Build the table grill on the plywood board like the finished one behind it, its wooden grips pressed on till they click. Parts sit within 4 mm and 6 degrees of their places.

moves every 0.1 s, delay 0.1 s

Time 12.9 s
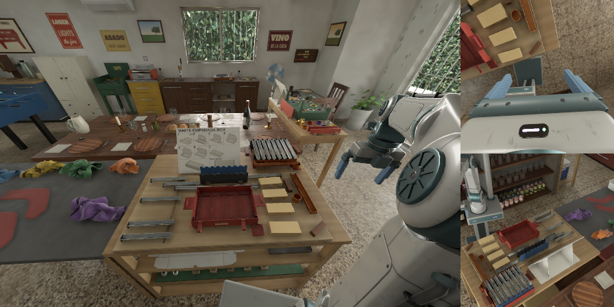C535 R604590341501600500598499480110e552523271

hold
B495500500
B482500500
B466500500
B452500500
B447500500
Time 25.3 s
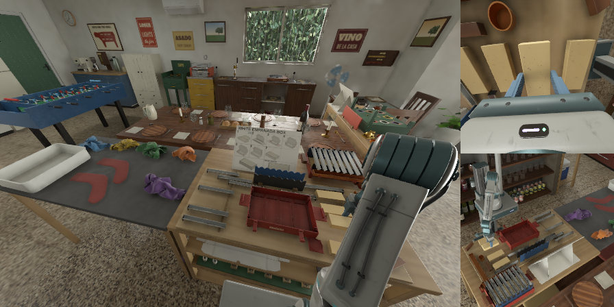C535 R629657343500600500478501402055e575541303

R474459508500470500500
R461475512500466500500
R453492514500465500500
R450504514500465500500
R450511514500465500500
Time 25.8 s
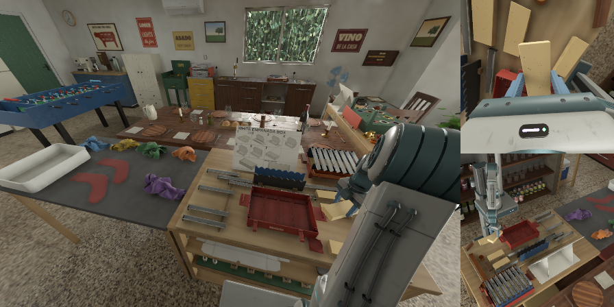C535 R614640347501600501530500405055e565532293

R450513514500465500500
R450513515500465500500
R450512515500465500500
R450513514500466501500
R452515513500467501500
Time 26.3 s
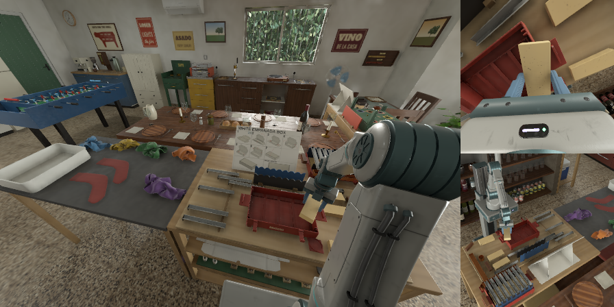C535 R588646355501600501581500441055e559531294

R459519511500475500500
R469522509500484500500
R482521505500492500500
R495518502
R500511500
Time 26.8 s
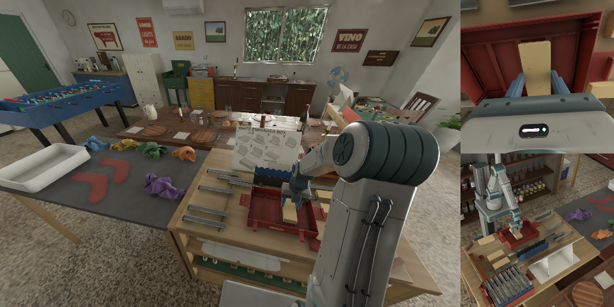C535 R569657361500600500597500477055e557535301

hold
R500499499
hold
hold
hold
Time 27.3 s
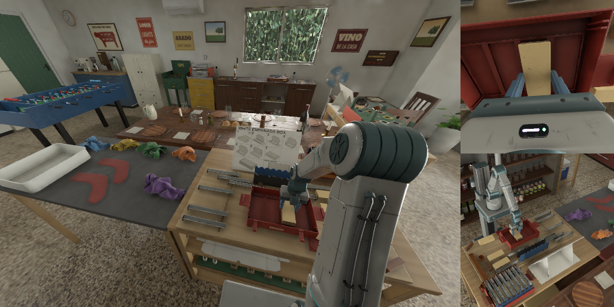C535 R569660361500600500597500477055e557536303

R500500500
R500502502
R500503503
R500504502
R500503500
R500503500
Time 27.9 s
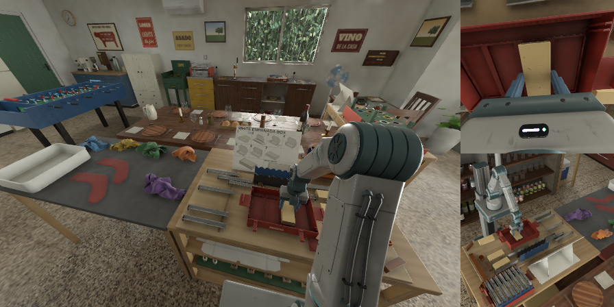C535 R569662362500600500597500477055e557537305

R500504500
R500504500
R500504499
hold
hold
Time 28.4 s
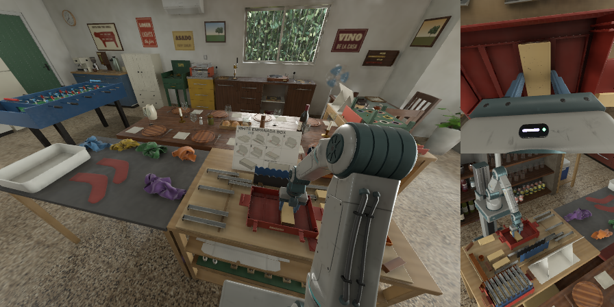C535 R569664362500600500597500477055e558538306

R500500500500499500510
R500500500500499500505
hold
R500496500
R500490500
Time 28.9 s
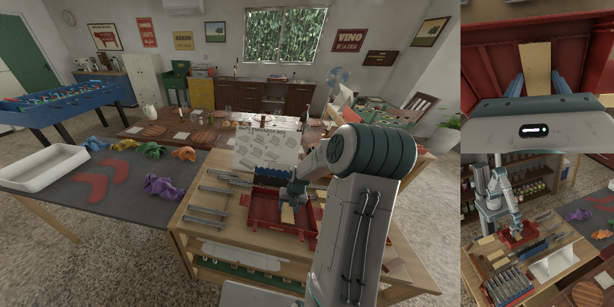C535 R569664362500600500598500478060e558538307

R500483500500501500500
R501479500500502500500
R509472501500507500500
R519467502500514500510
R531472502500522500500
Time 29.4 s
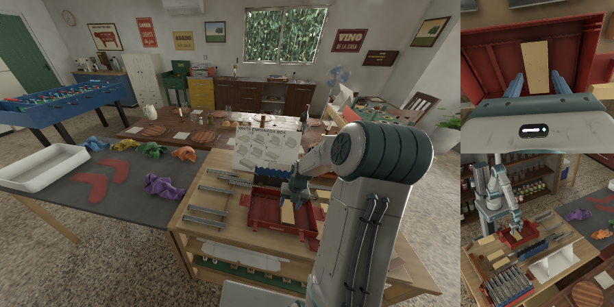C535 R571655362500600500596500474060e557534301

R540483503500529500500
R546494504500532500500
R547500504500533500500
R547504503500533500500
R547507503500534500500
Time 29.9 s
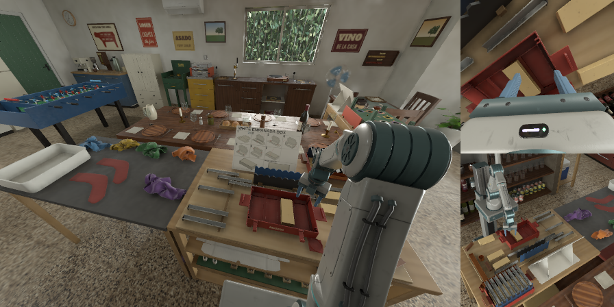C535 R591647363500600501572500431070e560535300

R547508504500534500500
R547508504500533499500e519516516
R547509503500533499500
R547509503500533500500
R544509504500529500500
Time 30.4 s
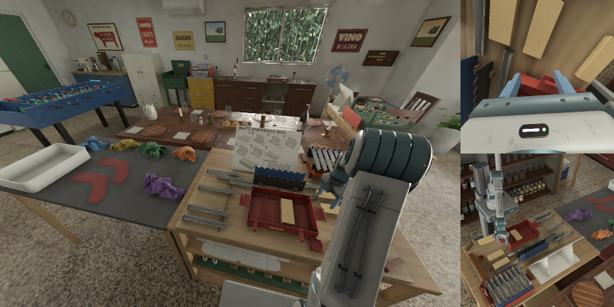C535 R615651365501600500519500402070e569542308

R541509504500525500500
R532511502500517500500
R522512501500510500500
R511509501
hold
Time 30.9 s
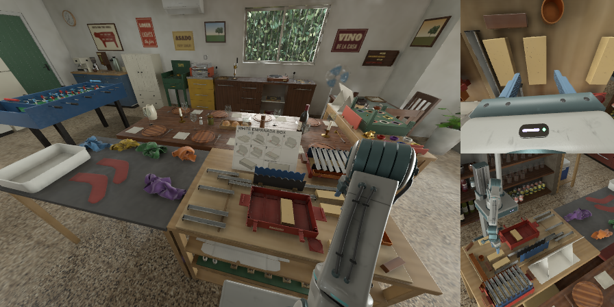C535 R634656366500600500481500402070e578552315

hold
hold
hold
hold
R499512499
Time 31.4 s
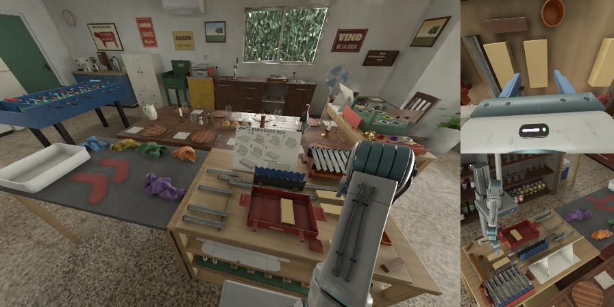C535 R635657366500600500480500402070e579553316

R499524499500501500500
R500530499500501500500
R500526500
R500520500
R500513500
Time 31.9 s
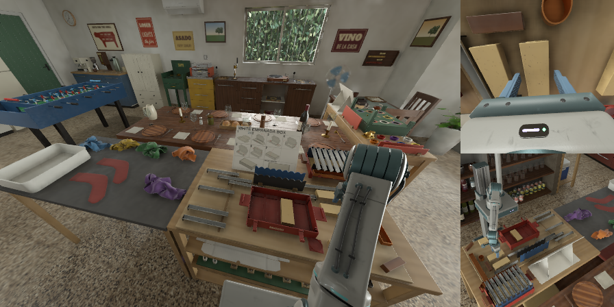C535 R634669366500600500479500402070e581557319

R500507500
hold
hold
R500499500501500500471
hold
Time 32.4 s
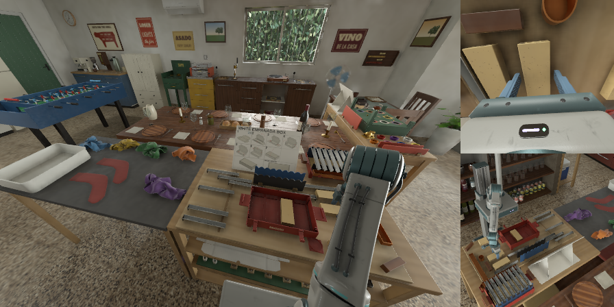C535 R634671366500600500479500402070e582559320

hold
hold
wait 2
R500489500500499500500
R500476500500496500500
R497459500500488499500
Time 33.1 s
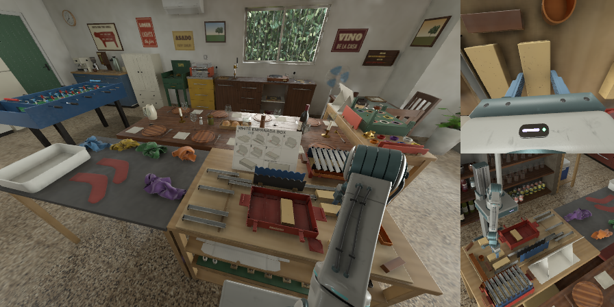C535 R634669366500600501480501402055e582558319

R493449499500480500500
R485445497500472500500
R478448495500468500500
R467458494500466500500
R457469492500466500500
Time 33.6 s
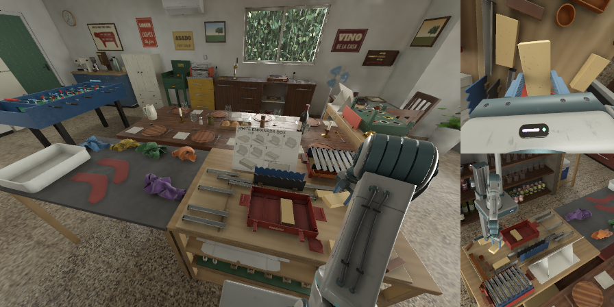C535 R627644364501600501524501403055e575545309

R449483491500466500500
R445495490500466500500
R445505489500466500500
R447511489500466500500
R451519490500466500500
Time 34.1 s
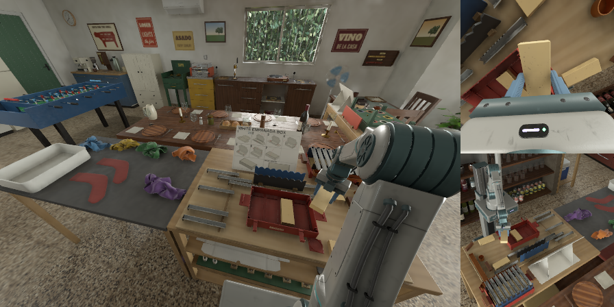C535 R601640360501600501576500435055e564534296

R457528492500468500500
R474535495499475501500
R489536498499483501500
R499531500500491500500
R500522500501496500500
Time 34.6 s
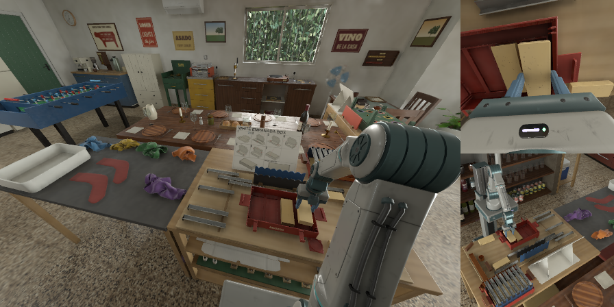C535 R586656357500600501597501475055e563534299

R500511499500498500500
hold
hold
hold
hold
hold
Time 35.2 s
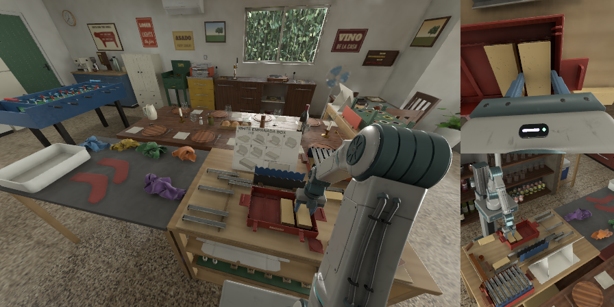C535 R586661357500600501597500477055e565537302

R500499500
R500501500
R501504500499500499500
R501505500
R500504500
R500504500
R500503500
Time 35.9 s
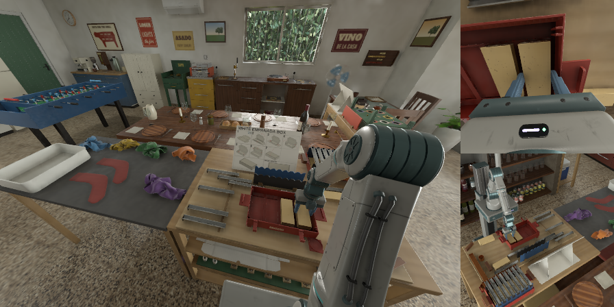C535 R586663357501600500597499477055e565538304

hold
hold
R500500500500500500510
R500500500500500500505
R500499499
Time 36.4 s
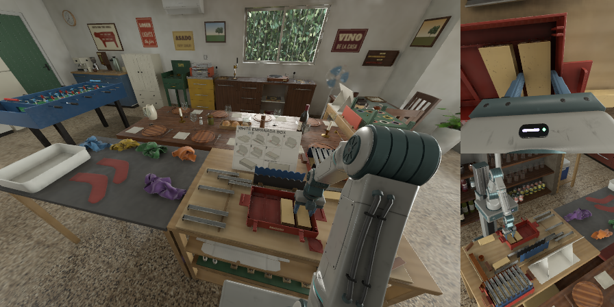C535 R586664358500600500597499477064e565539305

R500494499
R500488499
R500483500500501500500
R502479499500503500500
R508475492500510500500
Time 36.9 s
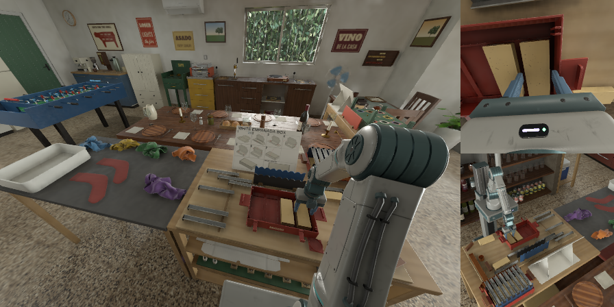C535 R586660357501600500597499477060e564537302

R515474483500518500510
R521480476500526500500
R524488474500531500500
R525494473500533500500
R525497472500533500500
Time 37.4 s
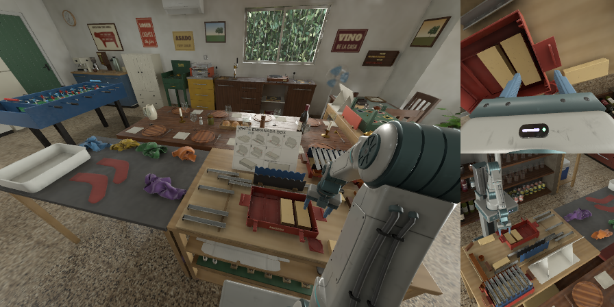C535 R594649349501600500583500445070e561531292

R525499471500533500500
R526501472500533500500
R526502472500533500500
R526502472500533500500
R525502472500533500500
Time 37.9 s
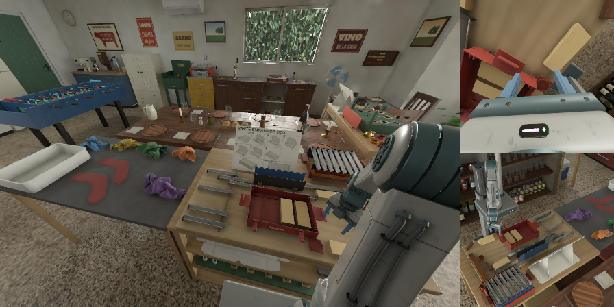C535 R607649334500600500537500407070e562530288

R525504472500533500500
R524507473500531500500
R523510475499528500500
R515515484499520500500
R507519493500511499500
